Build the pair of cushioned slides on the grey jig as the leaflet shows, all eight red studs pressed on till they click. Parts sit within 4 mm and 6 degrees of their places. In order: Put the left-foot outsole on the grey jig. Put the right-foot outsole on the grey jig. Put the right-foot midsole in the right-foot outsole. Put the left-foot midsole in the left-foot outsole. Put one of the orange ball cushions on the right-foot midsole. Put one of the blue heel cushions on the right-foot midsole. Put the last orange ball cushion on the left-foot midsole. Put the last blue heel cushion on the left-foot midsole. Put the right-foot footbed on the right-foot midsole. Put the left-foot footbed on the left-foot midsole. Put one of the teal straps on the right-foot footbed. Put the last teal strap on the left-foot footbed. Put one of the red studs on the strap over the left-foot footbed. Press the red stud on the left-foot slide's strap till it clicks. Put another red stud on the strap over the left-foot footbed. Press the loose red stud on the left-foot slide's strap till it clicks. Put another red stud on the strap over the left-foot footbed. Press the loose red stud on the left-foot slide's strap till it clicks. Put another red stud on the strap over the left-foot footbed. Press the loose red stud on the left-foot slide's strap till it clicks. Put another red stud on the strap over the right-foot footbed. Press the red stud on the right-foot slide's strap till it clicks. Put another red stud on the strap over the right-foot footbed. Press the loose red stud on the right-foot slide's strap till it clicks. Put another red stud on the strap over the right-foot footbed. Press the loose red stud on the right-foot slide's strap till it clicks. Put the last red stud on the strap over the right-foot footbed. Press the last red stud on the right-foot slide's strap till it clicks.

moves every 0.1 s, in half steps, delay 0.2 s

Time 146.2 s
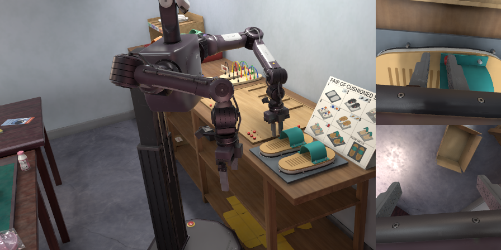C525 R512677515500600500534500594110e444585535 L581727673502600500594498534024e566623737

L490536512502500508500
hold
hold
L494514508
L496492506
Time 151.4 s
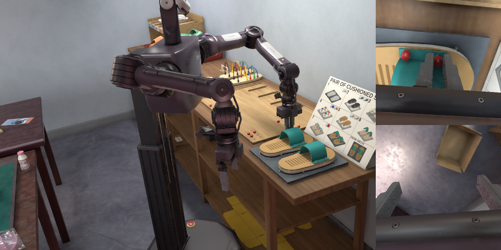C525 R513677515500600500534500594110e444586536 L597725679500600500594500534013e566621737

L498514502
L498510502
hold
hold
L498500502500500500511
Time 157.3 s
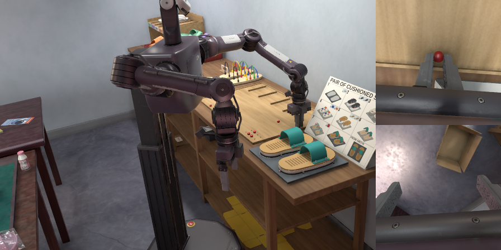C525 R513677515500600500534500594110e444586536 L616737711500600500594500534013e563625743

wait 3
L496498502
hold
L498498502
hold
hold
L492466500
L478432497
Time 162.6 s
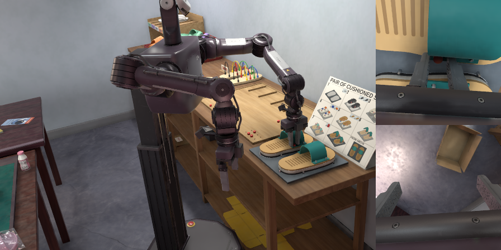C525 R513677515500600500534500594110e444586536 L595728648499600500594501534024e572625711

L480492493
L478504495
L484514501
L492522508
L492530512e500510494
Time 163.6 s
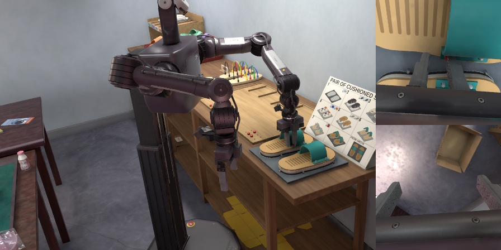C525 R512677515500600500534500594110e444586536 L591727647502600499594498534024e572624711

L496514508
L498490504
L500458504500498504500
L494428506
L475432527
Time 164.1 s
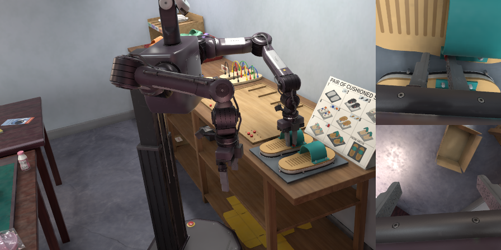C525 R513678515500600500534500594110e444586536 L591726647500600500594500534024e572623712

L460452553
L444476580e484482579
L433494598e475490593
L425510606e465502601
L427518604e459508593
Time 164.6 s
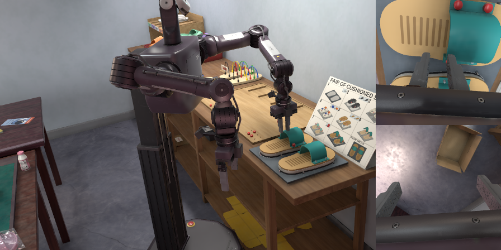C525 R512677515500600500534500594110e444586536 L581713660500600500594500535024e568616731

L425528602
L425534600
L431542596
L439546588
L458548559
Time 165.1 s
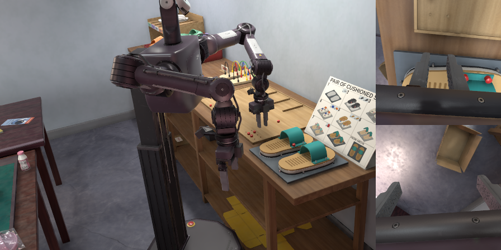C525 R513677515500600500534500594110e444586536 L560721691500600500594500535024e553621758

L477544533
L492526512
L498508502
hold
hold
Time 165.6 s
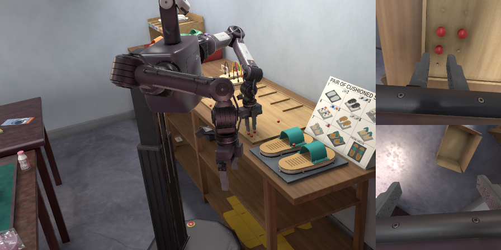C525 R513677515500600500534500594110e444586536 L554730699500600500594500535024e546624764

hold
hold
L500500500
L500500498
hold
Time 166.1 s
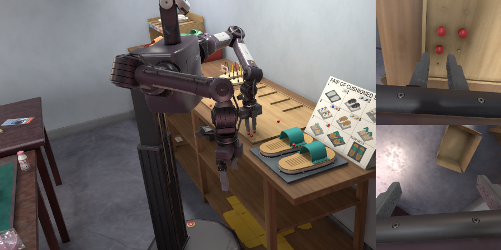C525 R513677515500600500534500594110e444586536 L553730699500600500594500535024e546624764

hold
hold
L498516502
L500532502502502498500
L502534502
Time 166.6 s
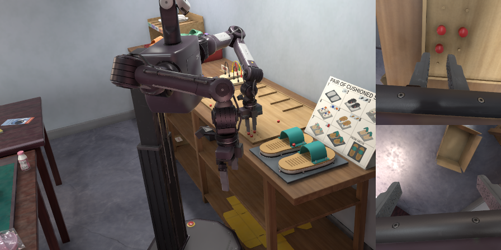C525 R513677515500600500534500594110e444586536 L553731699500600500594500535024e547624763

L500528502
L498516502
hold
hold
L498500502500500500484
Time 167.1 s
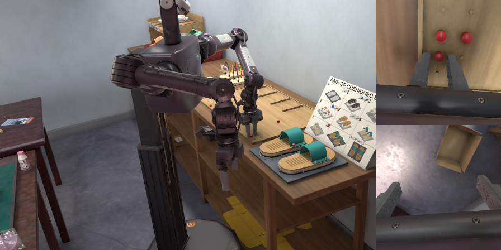C525 R513677515500600500534500594110e444586536 L554737699500600501594499534024e549627761

hold
hold
hold
hold
hold
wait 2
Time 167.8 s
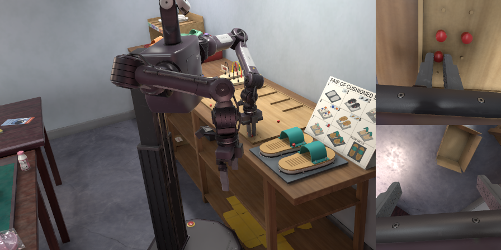C525 R513677515500600500534500594110e444586536 L554737699500600501594499534013e549627761

L502468500e498486502
L508436494e496474508
L525414477e508470498
Re504498500 L547410458e527468475
L566422440e544468451
L580438429e556474436
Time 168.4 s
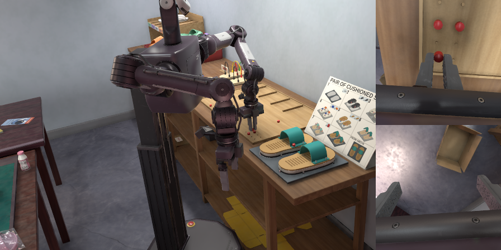C525 R513677516500600500534500594110e444586536 L558723696501600500594499534013e551620760

L586454421e559476420
L587468419498500500500e553480414
L589480419e547478408
L591492419e543476399
L592504421e537490393
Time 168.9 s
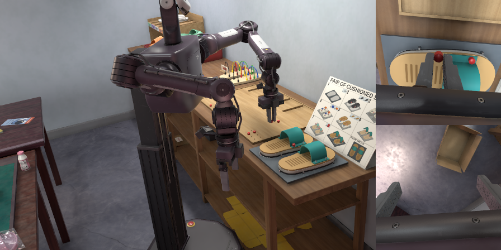C525 R513678515500600500534500594110e444586536 L581709675500600500594500534013e565614739

L588520423e529508395
L574544436
L556560452
L529564479
L508556498
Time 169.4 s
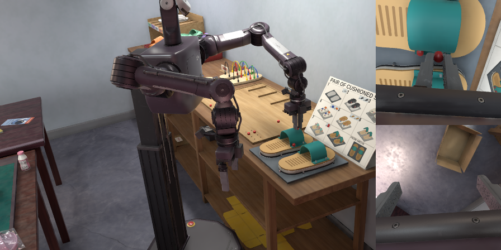C525 R513678515500600500534500594110e444586536 L604715654499600500594500534013e572617712

L498534506
L496512506
hold
hold
hold
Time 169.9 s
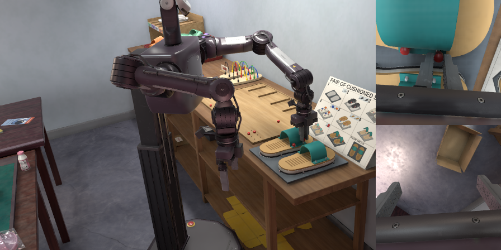C525 R513677515500600500534500594110e444586536 L607725652500600500594500534013e572622709

hold
hold
L498498506
hold
hold
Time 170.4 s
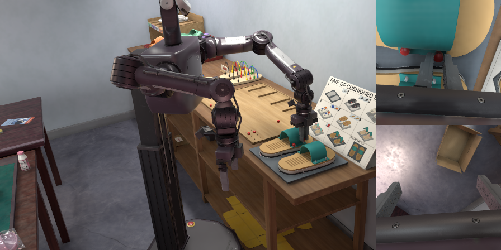C525 R513677515500600500534500594110e444586536 L607725652500600500594500534013e572622709

hold
L498502502500500502500
L496504502
L496510504
L496514504
L498510502
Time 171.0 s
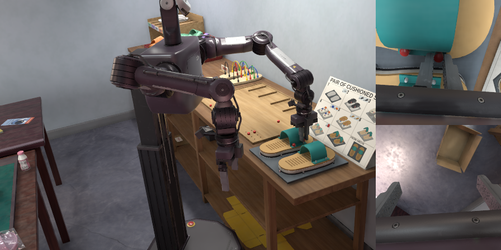C525 R513677515500600500534500594110e444586536 L606726652499600500594501534013e572622709

hold
hold
hold
L498500504500498500511
hold
hold
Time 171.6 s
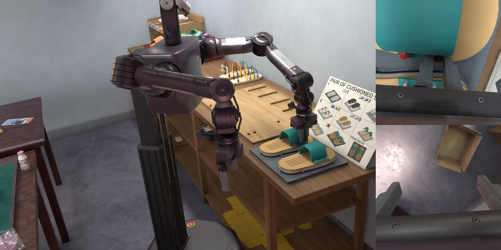C525 R513677515500600500534500594110e444586536 L606728652499600500594501534013e572623709

hold
hold
hold
L500492502
L502482502
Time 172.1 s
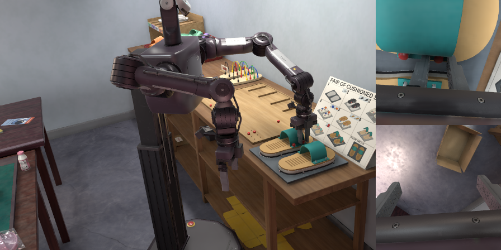C525 R513677515500600500534500594110e444586536 L606728652499600500594501535024e572623709

L508482504
L518492507
L520504509
L508512510
L496520510
